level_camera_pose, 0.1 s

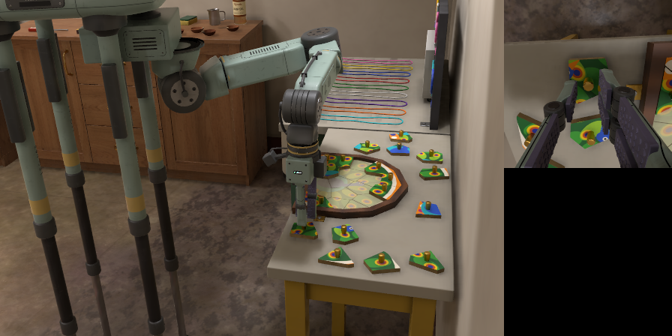R 78 659 1107, 0 100 0, 32 0 95, 24. Base. Camera 707, -2 44 90, 100 5 0
R519665527500600500532500595024 B500500500

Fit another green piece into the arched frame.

R519668527500600500533500595024
